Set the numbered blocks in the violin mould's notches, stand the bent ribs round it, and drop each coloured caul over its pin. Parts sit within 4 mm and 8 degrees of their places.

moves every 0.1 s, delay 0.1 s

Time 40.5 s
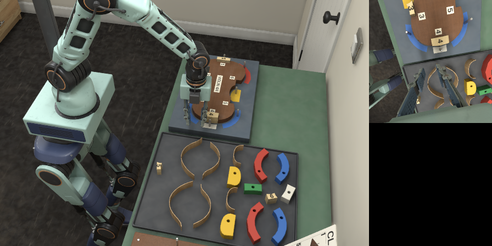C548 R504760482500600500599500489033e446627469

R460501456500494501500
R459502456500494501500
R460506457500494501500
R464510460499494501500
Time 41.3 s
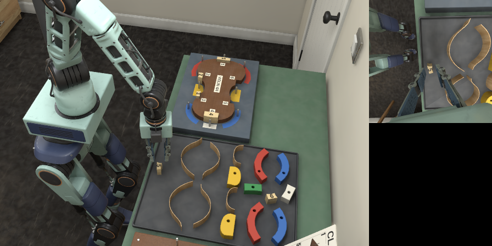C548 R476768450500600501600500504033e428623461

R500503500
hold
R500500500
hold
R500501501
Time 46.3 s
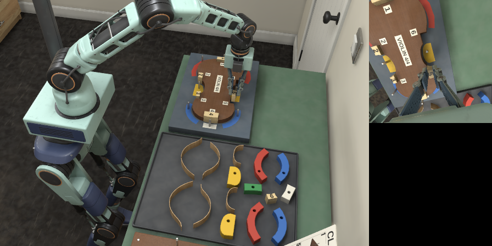C548 R544763523499600500598501480016e477650485

R500506500
R500505500
R499505499
R499505499
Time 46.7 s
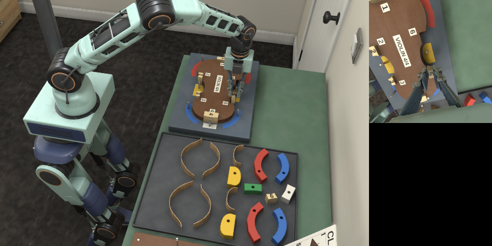C548 R544765523499600500598501480016e478651485

R499505499
R499505499
R498505499
R499505499
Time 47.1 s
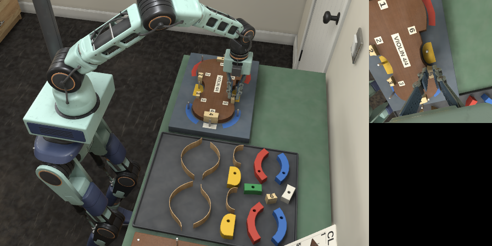C548 R543768523499600500598501480016e478651485

R500505499
R500504499
R500503499
R500502499500500500510
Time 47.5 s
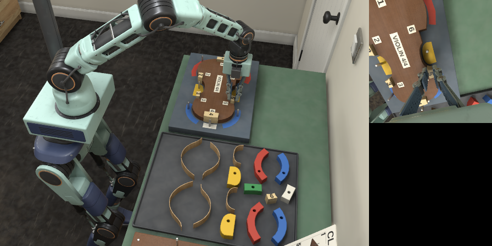C548 R543769523499600500598501480016e479652485

R500501499500500500508
hold
hold
hold
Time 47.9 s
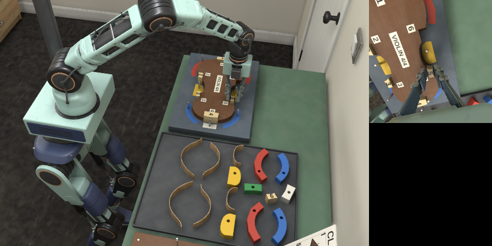C548 R543770523499600500598501480024e479652485

hold
R500497500
R500493500
R500483498
R501476493500502500511
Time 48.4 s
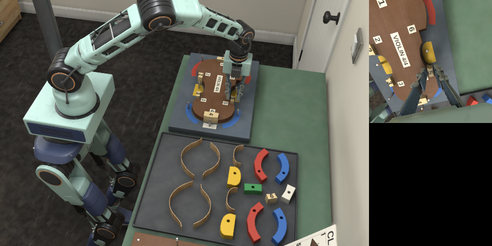C548 R543766522499600500598501480024e478650484

R506481473500510500500
R510492452500517500500
R514498438500521500500
R514499435501522500500
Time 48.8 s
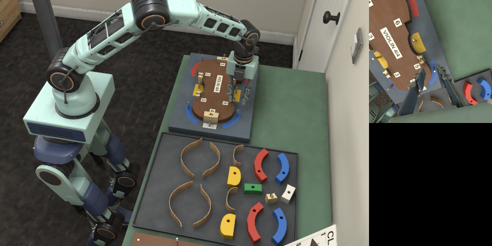C548 R547761504500600500591500459035e475648478

R514500436500522500500
R515501434500522500500
R514501436500521500500
R514500436499522500500e504514476
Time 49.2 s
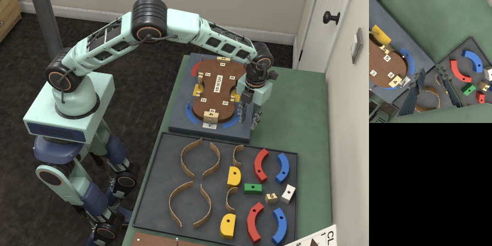C548 R553761479499600501576501435035e475650470

R515500435499522500500e505517477
R514501436500522500500
R514501436500522500500
R514501436499522500500
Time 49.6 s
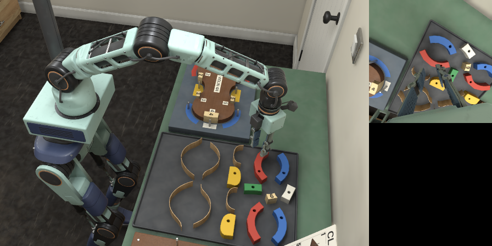C548 R560761448499600501546501411035e479660457

R515505437499521499500
R514509442499520499500
R510515453499516500500
R507519469499510499500
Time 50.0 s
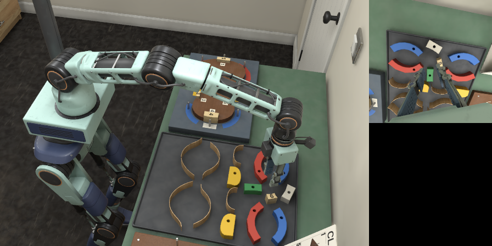C548 R565764425499600501520501402035e483673451

R505516485499505499500
R503509495
R501504500
R500501500
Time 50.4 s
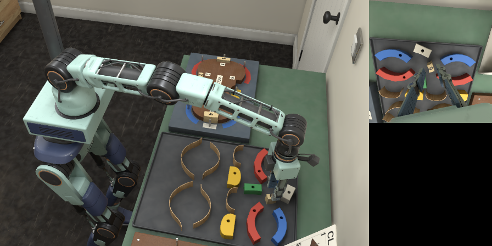C548 R567770419499600500514500401035e486685449

hold
hold
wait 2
R500504500500498500500
R500509500500497500500
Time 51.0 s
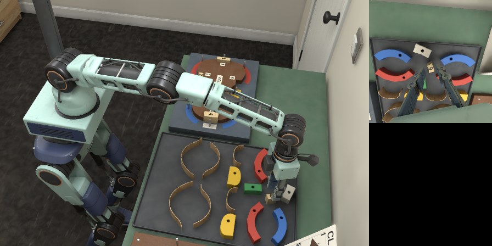C548 R567770419500600500514500401035e486684449

R500513499500497500500
R501514499500498500500
R501511500
R500507501
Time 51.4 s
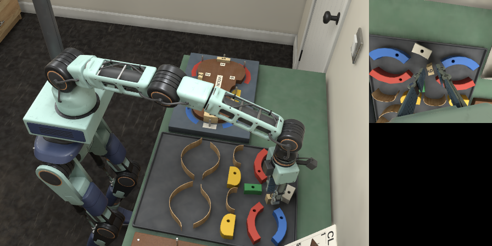C548 R567776419499600500518500402035e486687449

R499503500
hold
hold
R501500500500500500473
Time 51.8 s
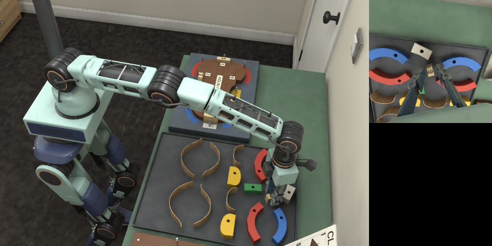C548 R567777419499600500518500402035e486688448

hold
R500501501
hold
hold
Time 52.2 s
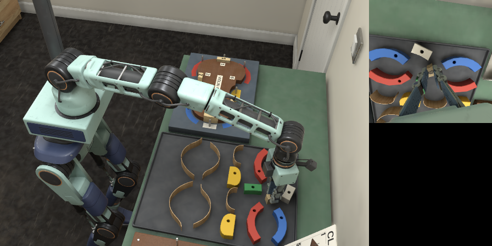C548 R567777419499600500518500402018e486688449

hold
hold
hold
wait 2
R500492500
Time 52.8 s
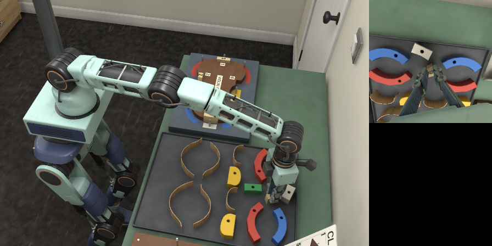C548 R567777419499600500518500402017e486688449

R500481501
R499464507500503500500
R498453517500508500500
R495461535500515500500
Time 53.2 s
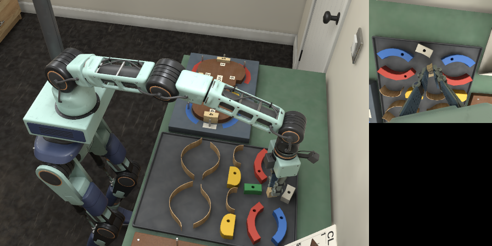C548 R567766421500600500514500401017e485683449

R493476550500522500500
R493488558500525501500
R493494560501526501500
R493499560501527500500
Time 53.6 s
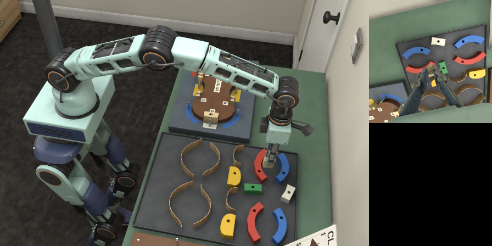C548 R564756443500600499482499402017e481664459

R492499560501527500500
R492499560501527500500e495483528
R493500559500527500500
R493501560500526500500
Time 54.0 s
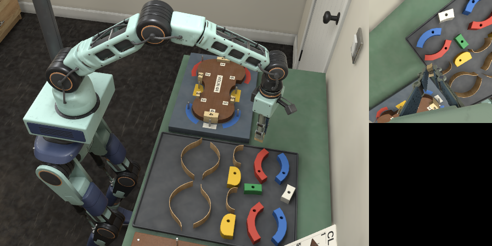C548 R560756472500600500439499420017e478652476

R493500559501526500500
R493500559501527500500
R493500560501527500500
R493500560500526500500
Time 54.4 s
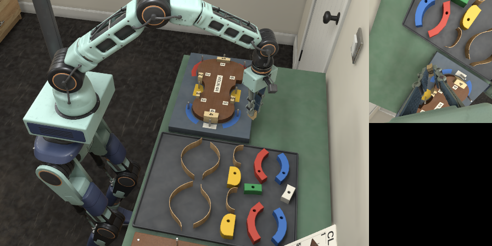C548 R557756495500600500416500446017e477650487

R492499560500527500500
R492500559501527500500
R493501560501527500500
R493503558500525500500
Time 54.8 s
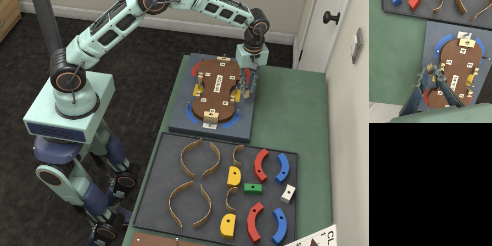C548 R554756521500600500401500484017e475649502

R493505555500524500500
R495511543501519500500
R498516528501513500500
R499515514501507500500
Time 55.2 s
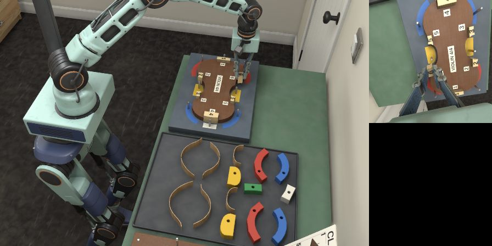C548 R551760544499600500402499518017e475655517

R500509504
R500503499
hold
hold
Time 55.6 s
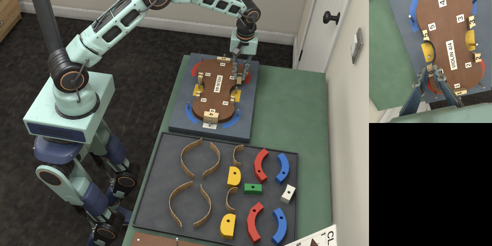C548 R551763545500600500402500519017e475656518

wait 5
R500501500
R500503500
R500505500499500500500
R500505500
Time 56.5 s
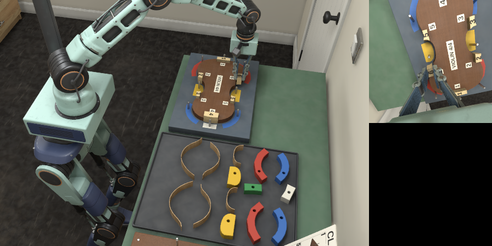C548 R551764545500600500402500519017e475656518

R500505501
R500505501
R499505501
R499505501
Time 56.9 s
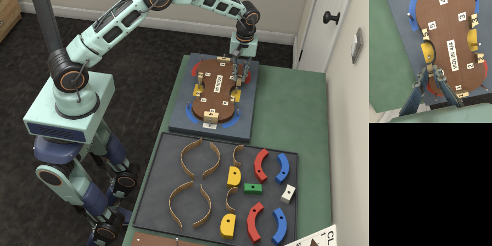C548 R551766545500600499402500519017e476657519

R499505501
R499505501
R499505501
R500505501
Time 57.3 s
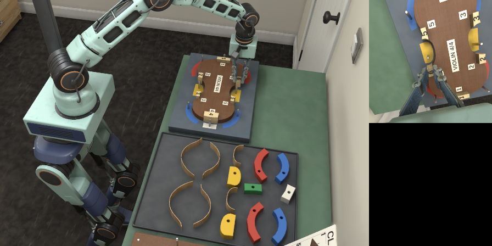C548 R550768545500600499402500519017e476658519

R500504501
R500503500
R500501500500500500510
R500500500500500500508
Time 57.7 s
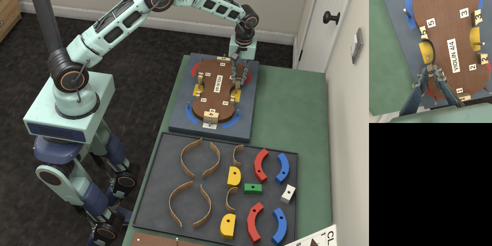C548 R550770545500600499402500519020e477659520

R500500500
hold
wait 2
R500492500
R499484496500500500494
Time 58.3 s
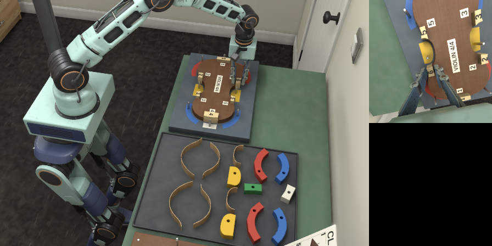C548 R550769545499600499402500519025e476658519

R497481476500498500500
R494483453500497500500
R493489441501497500500
R492495437500496501500e494480465
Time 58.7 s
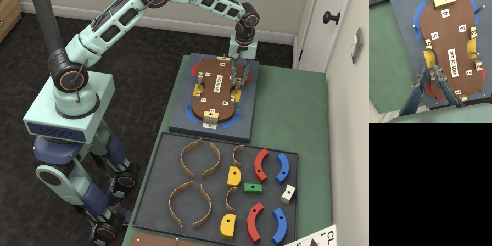C548 R549762535500600499401500517019e473651514

R492499437500496501500
R492499436500496500500
R491500436499496500500
R492500437499495500500
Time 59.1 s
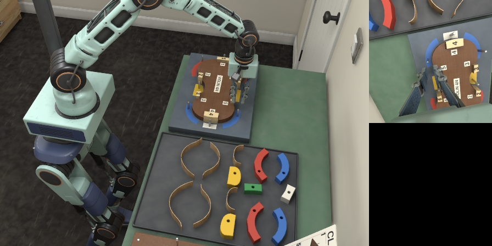C548 R546761507500600500401500511019e471644499

R492501436500496501500
R492501436500496501500
R492505437499496500500
R493509442499496500500
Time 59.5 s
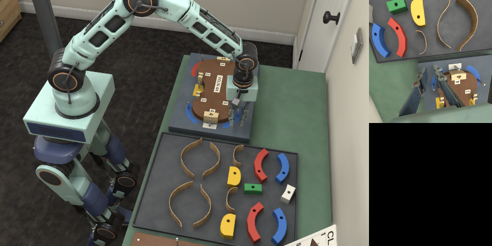C548 R542761480499600501400499505019e469641486

R494516455
R496520469500498500500
R499516486
R499509496
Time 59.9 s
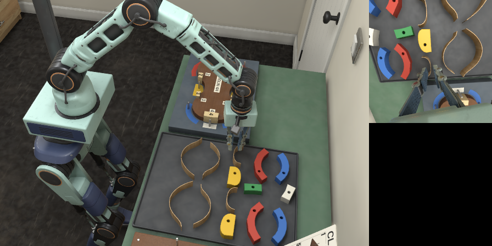C548 R540768459499600501400499500019e471644476

R500504500
hold
hold
hold
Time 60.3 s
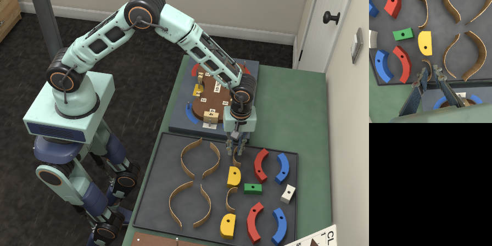C548 R539770459500600500400500500019e472645476

R500504500
R500509500
R500513500
R500515500
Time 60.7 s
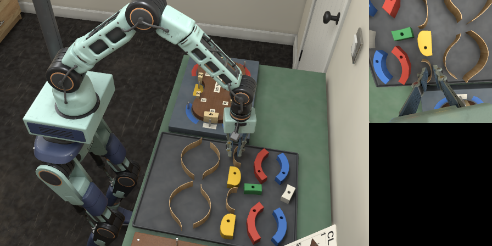C548 R539772459500600500400500500019e473646476

R500512500
R500507500
R500503500
hold
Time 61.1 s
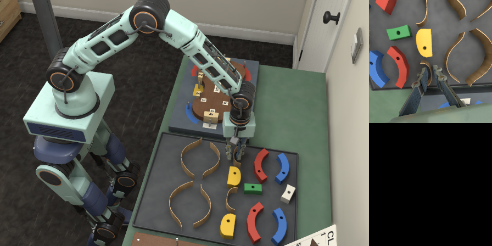C548 R539777459499600500400499500019e475648475

hold
R500500500500500500481
hold
hold
hold
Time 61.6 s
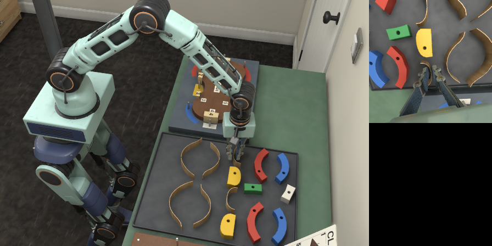C548 R539777459500600500400500500003e475648475

hold
hold
hold
hold
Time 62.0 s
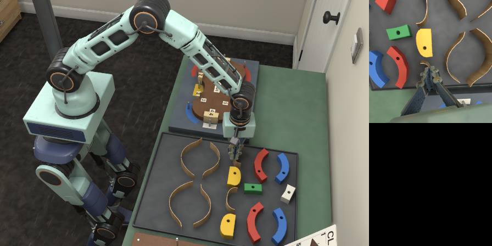C548 R539777459500600500400500500002e475648475

R500492500
R500481501
R500464509
R502453521500501500500
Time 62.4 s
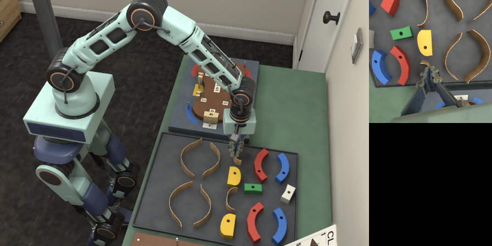C548 R539771459500600500400500500001e473646476

R503460541499502501500
R504476559500502501500
R505490567500503501500e496496526
R505496569500503500500
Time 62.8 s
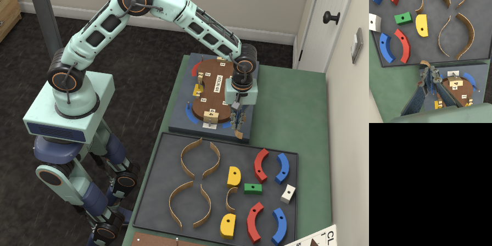C548 R541757479499600500400499502001e467639485

R505499569500503500500
R505501568501503500500
R504503567501503500500
R504504563
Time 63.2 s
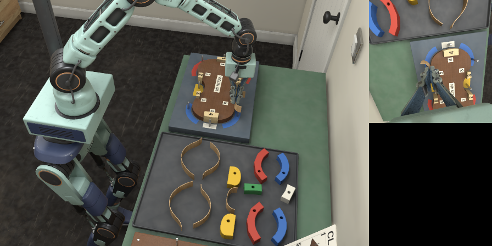C548 R543756509499600499400499507001e468640498

R504506552501502500500
R503509539
R502509522
R501507508500500499500
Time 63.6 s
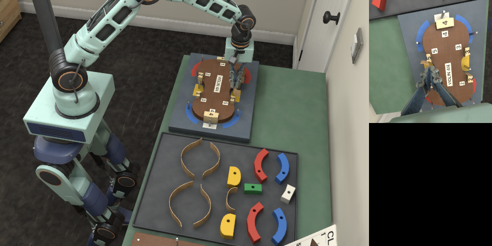C548 R544759530499600499400499510001e470646509

hold
R500501499
hold
hold
R500501500
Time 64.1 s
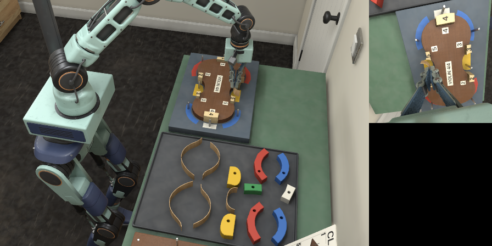C548 R544761530499600499400500510001e471646510

R500503500
R500505500
R500505500
R499505500
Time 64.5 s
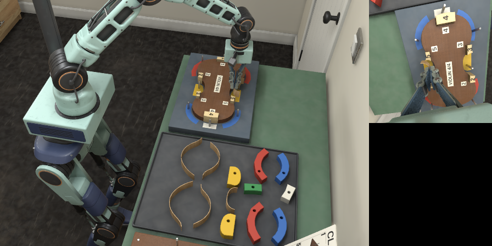C548 R544762530499600499400499510001e471647510

R498505501
R498505501
R498504501
R497504501
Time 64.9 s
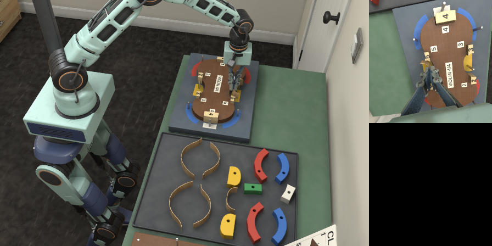C548 R543764531499600499400500510001e471648510

R497504501
R497504501
R498504501
R498505501
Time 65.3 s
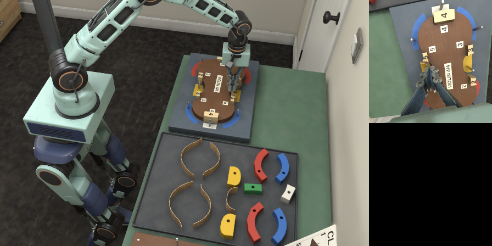C548 R542766531499600499400500510001e471648511

R498505500
R498505500
R498505500
R499505501
